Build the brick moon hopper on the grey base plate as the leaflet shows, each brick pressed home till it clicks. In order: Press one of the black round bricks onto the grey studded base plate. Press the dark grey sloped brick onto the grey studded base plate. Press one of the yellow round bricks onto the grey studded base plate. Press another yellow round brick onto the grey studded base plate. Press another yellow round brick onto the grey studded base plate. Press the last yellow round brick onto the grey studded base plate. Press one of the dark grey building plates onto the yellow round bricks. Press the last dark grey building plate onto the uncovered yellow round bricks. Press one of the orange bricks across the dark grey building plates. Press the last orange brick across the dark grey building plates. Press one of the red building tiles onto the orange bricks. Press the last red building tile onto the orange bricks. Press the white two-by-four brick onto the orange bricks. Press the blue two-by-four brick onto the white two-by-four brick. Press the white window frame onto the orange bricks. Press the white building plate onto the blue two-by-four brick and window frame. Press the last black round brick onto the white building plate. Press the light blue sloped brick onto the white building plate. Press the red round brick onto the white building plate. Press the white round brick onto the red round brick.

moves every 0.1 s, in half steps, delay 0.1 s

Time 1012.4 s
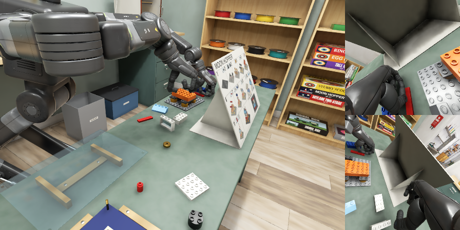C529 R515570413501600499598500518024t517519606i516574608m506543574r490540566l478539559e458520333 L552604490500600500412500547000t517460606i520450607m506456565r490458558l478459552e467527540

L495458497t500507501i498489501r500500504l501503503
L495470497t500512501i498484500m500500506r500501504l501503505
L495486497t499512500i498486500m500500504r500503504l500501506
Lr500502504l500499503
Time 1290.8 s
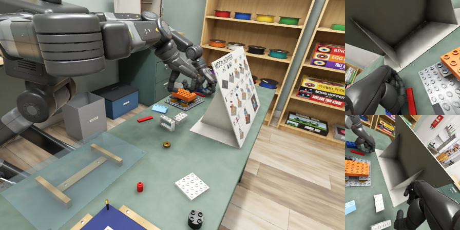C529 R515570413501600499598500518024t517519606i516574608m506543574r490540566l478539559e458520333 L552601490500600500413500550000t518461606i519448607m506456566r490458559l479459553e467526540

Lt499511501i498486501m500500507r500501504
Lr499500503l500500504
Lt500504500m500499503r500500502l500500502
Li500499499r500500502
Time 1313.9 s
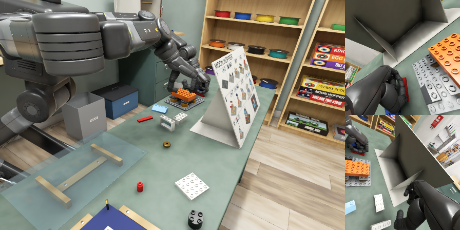C529 R515570413501600499598500518024t517519606i516574608m506543574r490540566l478539559e457520333 L544604494500600500413500550000t517461606i520449608m506456568r490459561l478460555e462526548

L501512494
L508510491t501497499i500502500
L523510484t501496498i500502499m500500498r500499498l501500498
L533510480t501496499
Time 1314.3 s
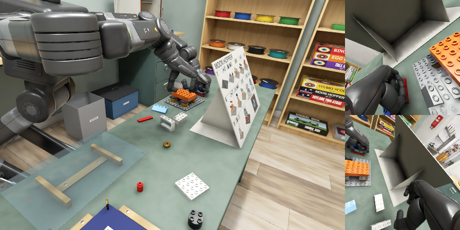C529 R515570413501600499598499518024t517519606i516574608m506543574r490540566l478539559e457520333 L546604493500600499413501550000t517461606i520450606m506456568r490459561l478460555e463527546

L528510481t501495499i500503500m500500497r500499498l500499498
L517510485i500503500m500499498r499499498
L505508493l500499499
hold
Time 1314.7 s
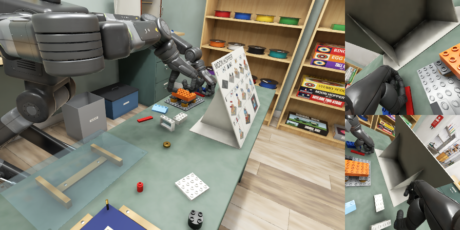C529 R515570413501600499598500518024t517519606i516574608m506543574r490540566l478539559e458520333 L552604490500600499413500550000t517461605i520450607m506456565r490458558l478459553e467529541

L495498497e505504493
L495484497t501496499i500502499e503496495
L496468497t500500499i499498500m500501502r500501501l501501501
L496456497t500507500i498489500m500500502r500500503l501501504
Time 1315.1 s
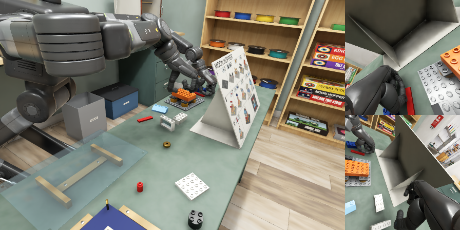C529 R515570413501600499598500518024t517519606i516574608m506543574r490540566l478539559e458520333 L552603490499600500413500550000t517460606i519450608m506455565r490457558l478459553e467528540

L494470499t500512501i498484500m500500505r500501505l501502505
L495488497t500512501i498486500m500500504r500501503l500501504
L495500497r500500502l500500503
Lm500501505r500500502l500500502
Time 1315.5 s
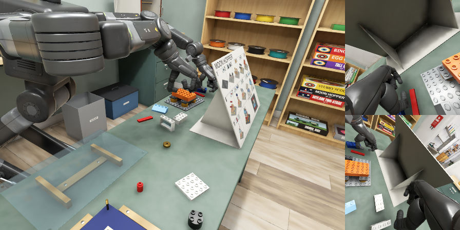C529 R515570413501600499598499518024t517519606i516574608m506543574r490540566l478539559e457520333 L552598490500600500413500550012t517472607i517434607m506456570r490459562l479461557e467525541

hold
L495496497r500500502
L495488497r500501501
L495474497500496500500r500501501
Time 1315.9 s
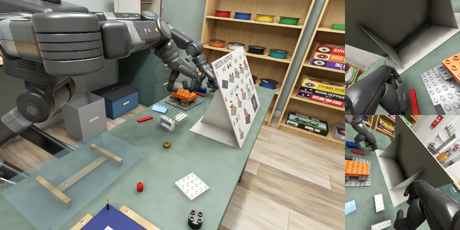C529 R515570413501600499598500518024t517519606i516574608m506543574r490540566l478539559e457520333 L552597490500600500413500550014t517474607i517432607m507457574r490459565l479461559e467525541

L496456497500488500500r500501501
L496450497500472498500
L495460497502456500500e505456483
L493478496502444500500
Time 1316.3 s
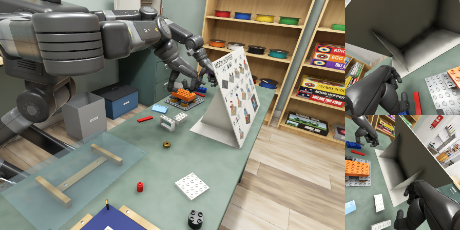C529 R515570413501600499598500518024t517519606i516574608m506543574r490540566l478539559e457520333 L552589491500600499407501538014t517474607i517432607m507457574r490460566l479461559e466520542

L495490497500436500500
L495498497500432500500
L496500497500432500500
L495502497500432500500e523498454
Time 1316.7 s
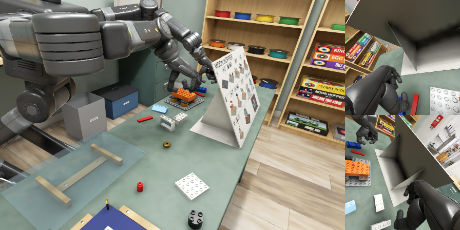C529 R515570413501600499598500518024t517519606i516574608m506543574r490540566l478539559e457520333 L552587490500600500400500495014t517474607i517432607m507457574r490460566l479461559e467512537

L495502497500432500500
L495500497500434500500
L495502497500436500500e525510444
L495502497502444500500
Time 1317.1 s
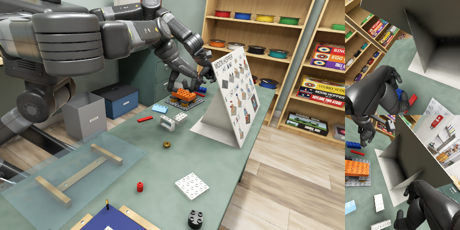C529 R515570413501600499598499518024t517519606i516574608m506543574r490540566l478539559e457520333 L551587490500600500413500451014t517474607i517432607m507457574r490460566l479461559e471511528

L496502497502458500500
L496508499500474500500
L496516499500488500500
L496520499
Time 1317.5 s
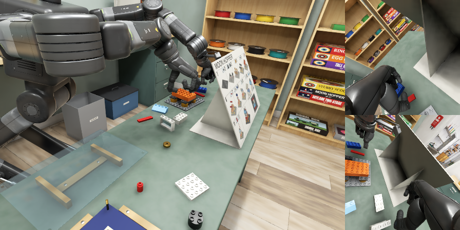C529 R515570413501600499598500518024t517519606i516574608m506543574r490540566l478539559e458520333 L551588490500600500429500429014t517474607i517432607m507457574r490460566l479461559e474511520

L496518497
L498510498
hold
hold
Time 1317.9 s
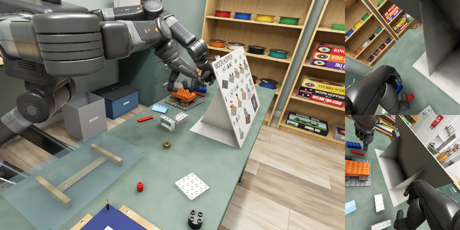C529 R515570413501600499598500518024t517519606i516574608m506543574r490540566l478539559e458520333 L551591490500600500429500429014t517474607i517432607m507457574r490460566l479461559e475513519

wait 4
L496494499t500495500i500505501
L496484499500502500500
L494464499500510500500i500505500
L492452500500520500500t500498500i501506500
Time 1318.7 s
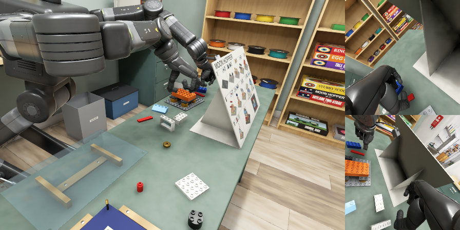C529 R515570413501600499598500518024t517519606i516574608m506543574r490540566l478539559e458520333 L551590490500600500429500430009t517470607i517436608m507457574r490460566l479461559e475513520

L489454502500536500500i501506500e480476539
L487468504500550500500t500498500i501506500e475486552
L485486505500560500500t500497500i500506500e474496558
L485496505500566500500t500496499i500506499
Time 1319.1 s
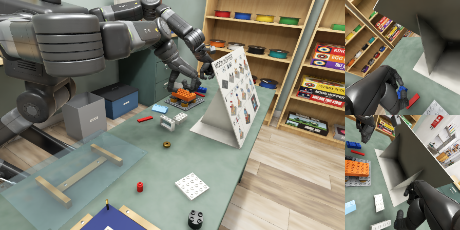C529 R515570413501600499598500518024t517519606i516574608m506543574r490540566l478539559e458520333 L550582491500600500415500448003t517468607i519442609m507457574r490460566l479461559e471507527

L483502505500568500500
L483500505498568500500t500497500i500503499
L483500505498568500500t500497500e474520550
L483500505500568500500t500497500i500501500
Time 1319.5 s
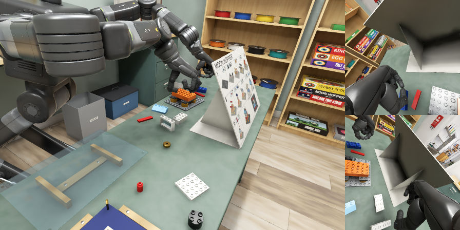C529 R515570413501600499598500518024t517519606i516574608m506543574r490540566l478539559e458520333 L547581492500600500400500491000t517464606i519448608m507457574r490460566l479461559e464508540

L483500503500564500500t500496500
L483506503500560500500t500496500
L487514504500548498500t500495500
L489528502500534498500t501498498i501503498m500500499
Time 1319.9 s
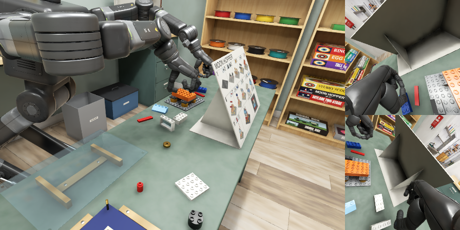C529 R515570413501600499598500518024t517519606i516574608m506543574r490540566l478539559e457520333 L545581493500600500406500535000t517460607i519448608m507457574r490460566l479461559e460512547

L492548498500518500500i501504498m500500497r500500498l500500498
L495558497t501499498r500500497
L495550497t500498499m500500497r500500497l501500497
L495530497m500500497r500499497l501499498e510518492
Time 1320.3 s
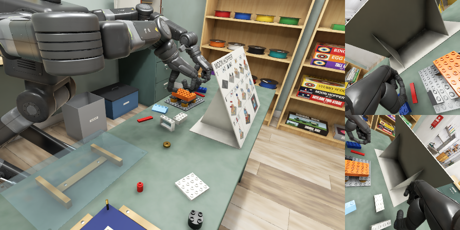C529 R515570413501600499598500518024t517519606i516574608m506543574r490540566l478539559e457520333 L544589494500600500413500550000t518460606i520449608m507457572r490460564l478461558e460518549

L495514497l500499498
hold
hold
Li500502499
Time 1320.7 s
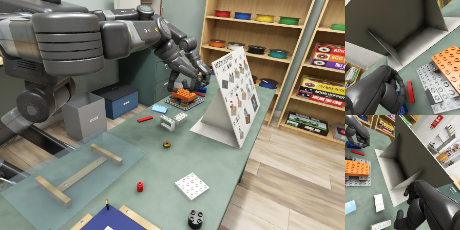C529 R515570413501600499598499518024t517519606i516574608m506543574r490540566l478539559e457520333 L544593494500600500413500550000t517460606i519449608m507457569r490459561l478460555e461519548

hold
Lm500499499
Lt500498499i500501499
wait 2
L496514497
L496528497
L496538497
L496540497
